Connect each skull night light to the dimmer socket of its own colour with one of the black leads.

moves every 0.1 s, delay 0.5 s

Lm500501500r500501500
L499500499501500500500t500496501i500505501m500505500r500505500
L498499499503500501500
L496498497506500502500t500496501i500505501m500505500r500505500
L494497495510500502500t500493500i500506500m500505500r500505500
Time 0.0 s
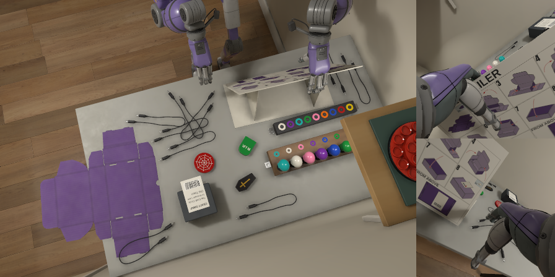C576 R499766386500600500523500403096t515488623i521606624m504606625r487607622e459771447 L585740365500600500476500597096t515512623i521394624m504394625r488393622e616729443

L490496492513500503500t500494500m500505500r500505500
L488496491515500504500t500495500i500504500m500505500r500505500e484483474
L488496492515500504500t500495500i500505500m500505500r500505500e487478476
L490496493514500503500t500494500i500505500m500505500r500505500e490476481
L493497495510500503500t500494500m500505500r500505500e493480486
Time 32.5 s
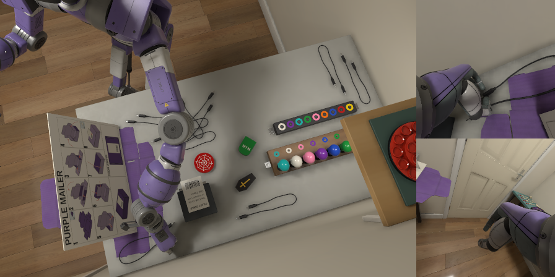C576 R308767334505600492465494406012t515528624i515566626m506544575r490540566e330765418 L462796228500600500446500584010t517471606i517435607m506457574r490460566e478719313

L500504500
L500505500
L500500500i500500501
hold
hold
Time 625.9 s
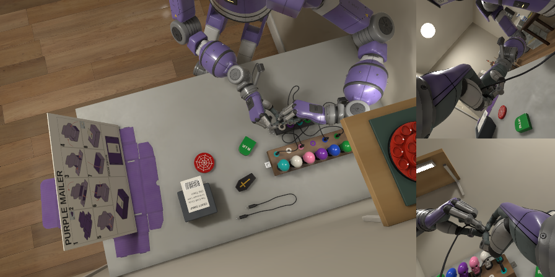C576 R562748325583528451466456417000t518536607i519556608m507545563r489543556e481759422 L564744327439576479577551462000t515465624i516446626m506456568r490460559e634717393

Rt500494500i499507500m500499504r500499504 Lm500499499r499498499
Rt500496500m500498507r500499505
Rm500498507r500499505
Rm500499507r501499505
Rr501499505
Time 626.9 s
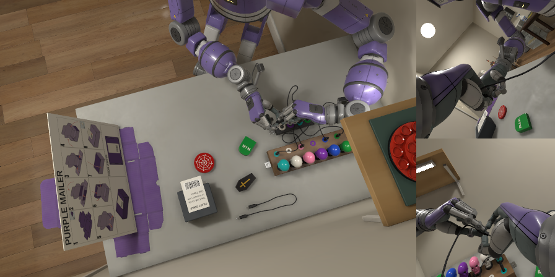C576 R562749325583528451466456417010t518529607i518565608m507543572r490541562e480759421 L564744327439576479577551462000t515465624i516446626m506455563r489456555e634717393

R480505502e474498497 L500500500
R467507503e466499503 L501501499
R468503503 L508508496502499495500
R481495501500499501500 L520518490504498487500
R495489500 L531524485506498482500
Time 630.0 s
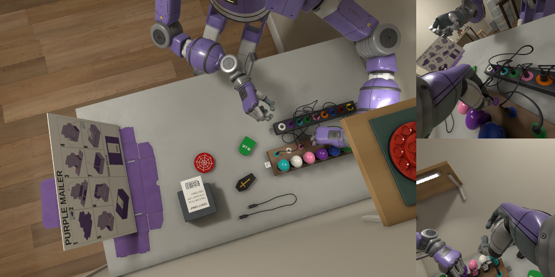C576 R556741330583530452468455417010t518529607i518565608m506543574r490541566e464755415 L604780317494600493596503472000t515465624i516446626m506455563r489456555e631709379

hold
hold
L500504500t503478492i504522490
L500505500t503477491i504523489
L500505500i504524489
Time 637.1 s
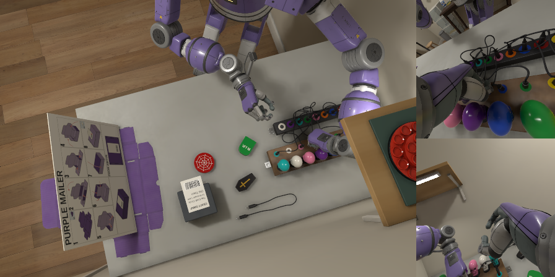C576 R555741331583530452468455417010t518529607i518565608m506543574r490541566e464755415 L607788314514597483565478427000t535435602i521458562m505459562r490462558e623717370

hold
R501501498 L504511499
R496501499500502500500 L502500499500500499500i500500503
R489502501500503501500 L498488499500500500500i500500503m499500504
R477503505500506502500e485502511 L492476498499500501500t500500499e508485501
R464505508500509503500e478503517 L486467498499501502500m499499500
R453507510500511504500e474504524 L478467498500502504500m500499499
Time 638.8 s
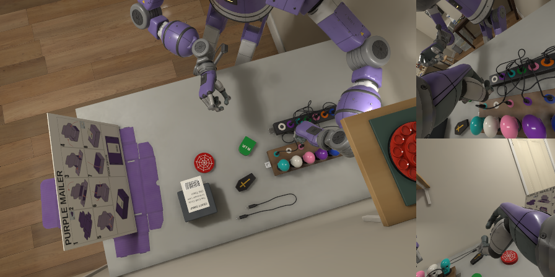C576 R510748339556540427447450432010t518529607i518565608m506543574r490541566e440755439 L581763315492598483562492422000t535435602i521458564m505460564r490462558e623713369

R446509510500513505500e483486523 L458474516501505513500
R445509510500513505500e484485522 L458472517501505514500
R445509510501513505500e485485520 L460472518502505514500
R445509510501513504500e487485518 L462472519502505514500
R447509510500513504500e489486515 L465471519501505513500
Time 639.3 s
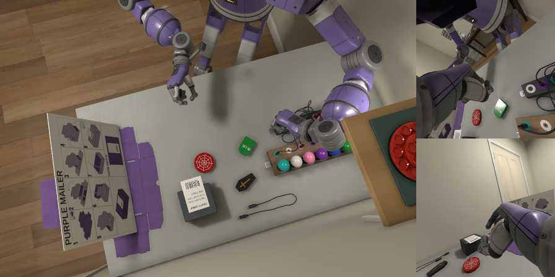C576 R480752345535544417437445445010t518529607i518565608m506543574r490541566e429749454 L557750322470594487555506417000t535435602i521458564m505460564r490462558e620716366

R453508509500512505500e491489511 L470473517501504512500
R460507508500511504500e493492508 L476477514501504511500
R472505505500508503500 L484484510501503508500
R484503503 L491491505501501504500
R493501501501502501500 L496496502
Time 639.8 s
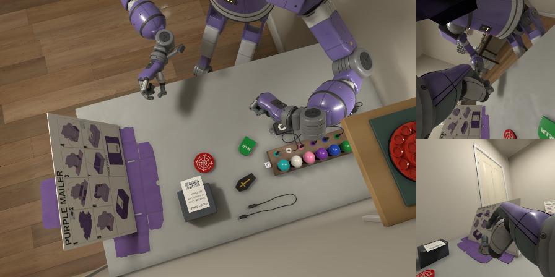C576 R450757350511546412431440460010t518529607i518565608m506543574r490541566e421741464 L535734332447585492544520413000t535435602i521458564m505460564r490462558e614721363

L499499500500500501500
hold
R500501500
hold
hold
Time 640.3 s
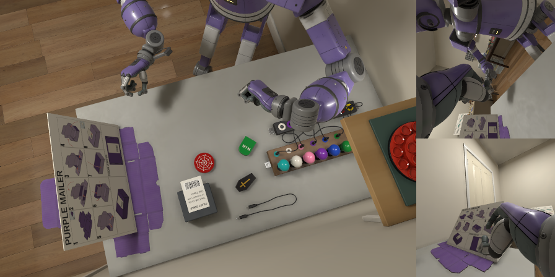C576 R436759353498546411430436468010t518529607i518565608m506543574r490541566e418738467 L527726337438578496538526411000t535435602i521458564m505460564r490462558e610723361

B500499505
B501499513
B503498523
B504497532
B505495542
B505495549
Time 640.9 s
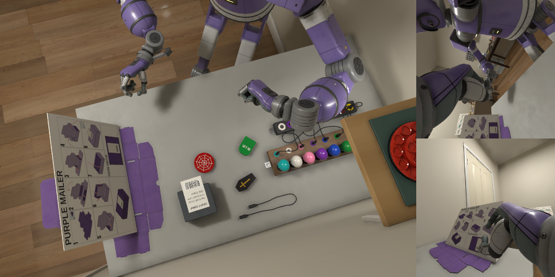C576 R436759353498547412430436468010t518529607i518565608m506543574r490541566e418738467 L527726337437578496538526411000t535435602i521458564m505460564r490462558e611724362

B506494557
B507494564
B507493569
B508493573
B509492578
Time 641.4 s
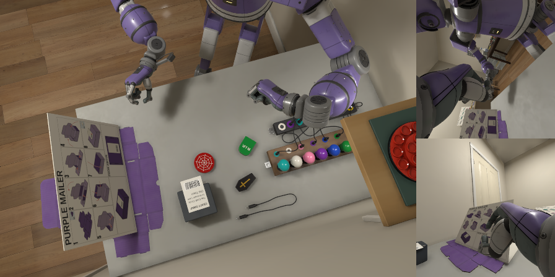C576 R444759342508547412434436460010t518529607i518565608m506543574r490541566e414738451 L537726337438578489548526416000t535435602i521458564m505460564r490462558e618724372

B509492582
B509492583
B509492584
B509492583
B509492579
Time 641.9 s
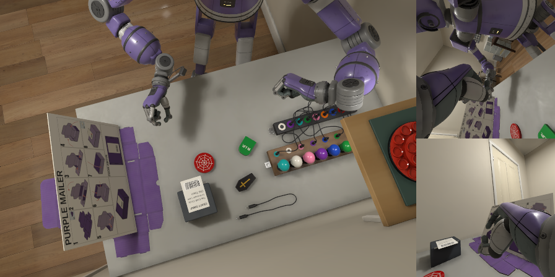C576 R468759323529547417446436445010t518529607i518565608m506543574r490541566e411738420 L559726341443578473567526431000t535435602i521458564m505460564r490462558e629724396

B509492578
B508492574
B507493570
B507494564
B506495555
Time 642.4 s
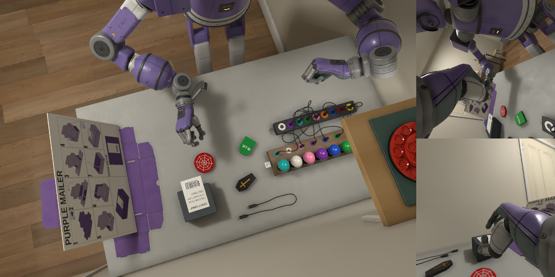C576 R502759308553547429465436431010t518529607i518565608m506543574r490541566e418738383 L583726352453578457585526454000t535435602i521458564m505460564r490462558e633724426

B505495547
B504496539
B503497530
B502498522
B501499512
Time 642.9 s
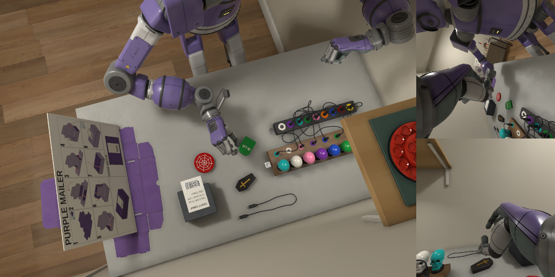C576 R533759304570547445484436425010t518529607i518565608m506543574r490541566e432738356 L600726368466578447594526478000t535435602i521458564m505460564r490462558e630724451

hold
hold
R500502496501500503500 L498501497500499500500 B500500500
R499504491503500506500 L496501492500498500500
R498508482507500511500 L493502486501497501500
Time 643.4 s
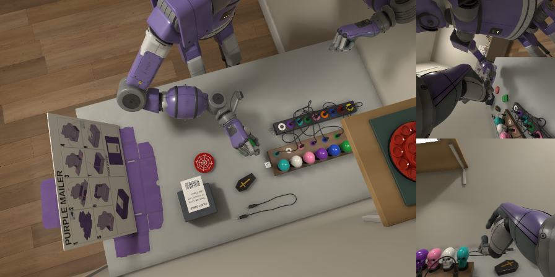C576 R547759305576547454493436423010t518529607i518565608m506543574r490541566e440738346 L606726376473578443596526489000t535435602i521458564m505460564r490462558e626724461

R497511473510500515500 L489504481501496501500
R496513465511500519500 L486505476501495501500
R495514459512500522500 L485505472502494502500
R494515458513500522500 L485504471502493502500
R494515456514500522500 L484505470501493501500
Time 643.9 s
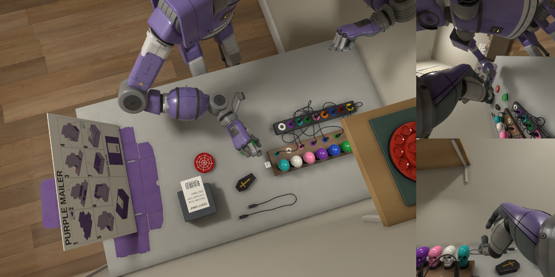C576 R547761302573553456497439421010t518529607i518565608m506543574r490541566e440736344 L605727374474578443596526491000t535435602i521458564m505460564r490462558e626725459

R495516456514500522500e523482474 L483505469501493501500
R496517457513500522500e529485476 L483505469501493502500
R496519458513500523500 L482506467502493502500
R497521462513500522500 L482506467502493502500
R497524469511500519500 L482506467501493502500
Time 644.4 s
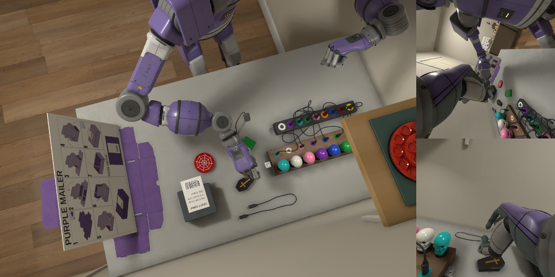C576 R544770282548583471515459410010t518529607i518565608m506543574r490541566e445726331 L598729360478579443596529502000t535435602i521458564m505460564r490462558e625729449

R498525477509500515500 L484505469501493501500
R499523488505500509500 L487504478501494501500
R499517496 L492502487
R499510499500500501500 L497501495500498500500
R500503500
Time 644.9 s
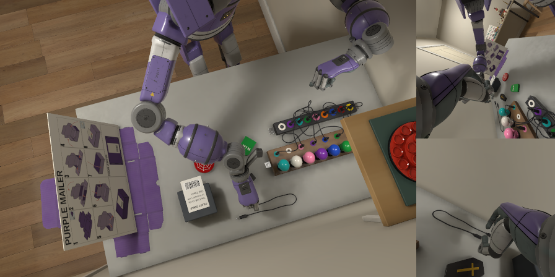C576 R540780261511599493525491404010t518529607i518565608m506543574r490541566e463721321 L588732343482580443594531515000t535435602i521458564m505460564r490462558e621732435

L500500500
hold
hold
hold
hold
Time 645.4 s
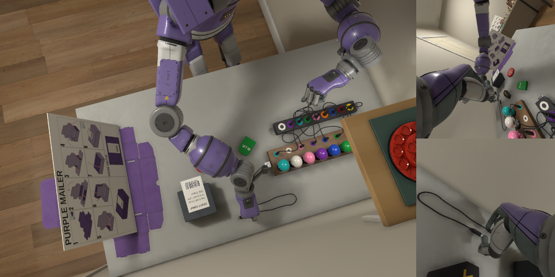C576 R539789257500600500526500403010t518529607i518565608m506543574r490541566e471723320 L584734334486581443592532523000t535435602i521458564m505460564r490462558e619733430

R500502500
R501505499
R503509499
R505511499
R504513499
R502513499
R501511500
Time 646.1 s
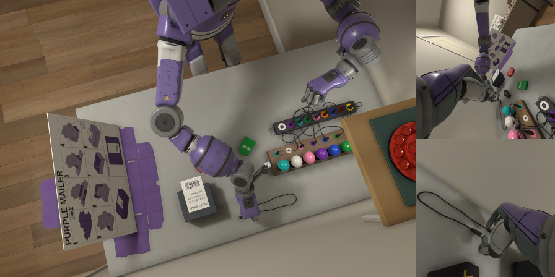C576 R539790257500600500526500403010t518529607i518565608m506543574r490541566e471724320 L584734334486581443592532523000t535435602i521458564m505460564r490462558e619733430

R501507500
Ri500500499
hold
hold
Rt500505500i500496501
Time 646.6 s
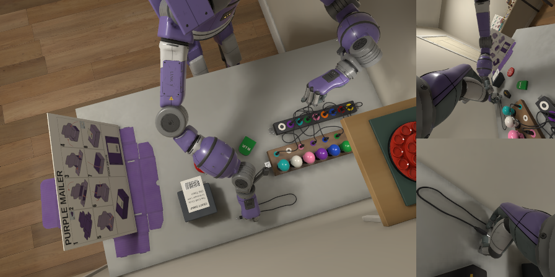C576 R541796256500600500526500403010t518529607i518565608m506543574r490541566e475726322 L584734334486581443592532523000t535435602i521458564m505460564r490462558e619733430

hold
Ri500496501
Rt500502500i501495500
Ri501495500
Rt500501500i501495500
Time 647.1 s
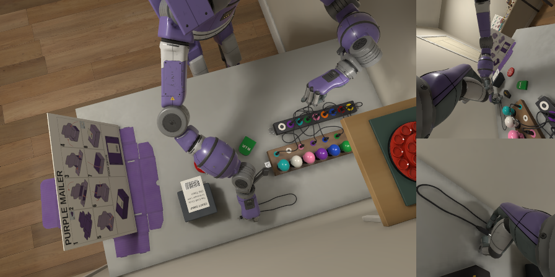C576 R541797256500600500526500403009t518530606i518564607m506543574r490541566e475727322 L584734334486581443592532523000t535435602i521458564m505460564r490462558e619733430

Rt500502500i499500500
Rt500502498i500497498m500501499r500500499
Rt501505497i501493497m501500497r500500497
Rt501508495i502490495
Rt500506497i501493497m500500497r500500497
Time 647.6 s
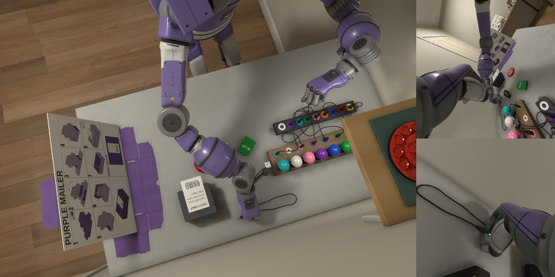C576 R541797256500600500526500403001t518534607i519558608m506543574r490541566e475727322 L584734334486581443592532523000t535435602i521458564m505460564r490462558e619733430

Rt500503499i500496499m500500497r500500497
Rt500502499m500500497
Rm500501498r500501498
hold
Lt500501502i500502504
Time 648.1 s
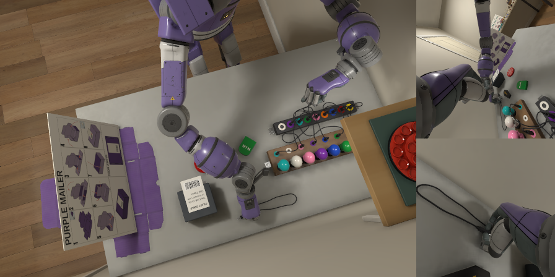C576 R541797256500600500526500403000t518536606i519557607m507543571r490541563e475727322 L584734334486581443592532523000t535435602i521458564m505460564r490462558e619733430

Lt499512511i500505526m500500501r500500501
Lt494537523i500488553m501499505r500499503
Lt489561521i497449557m501499506r500499504
Lt481562509i496434536m501498508r500498506
Li495450507m500497506
Lt491521496i497476496r500498503
